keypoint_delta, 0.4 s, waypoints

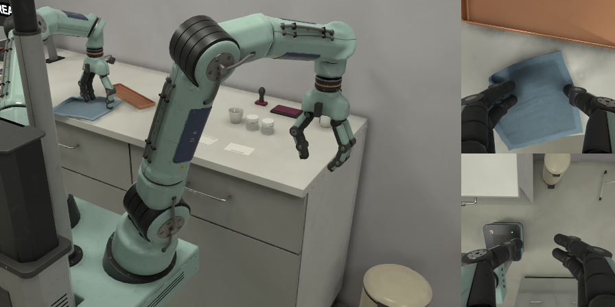R 230 584 1107, 0 100 0, 83 0 -55, 58, tips 0 -41 177, 15 39 178, -15 39 178. L -489 740 1832, -3 100 2, 80 4 -60, 90, tips 0 60 177, 15 -52 178, -15 -53 178. Camera 766, 1 46 89, 100 -2 0

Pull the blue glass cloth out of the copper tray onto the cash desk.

R500500500496500503504500498t500500500i500500500m500500500 L495501503509500494491499508t500506499i500493500m500493500
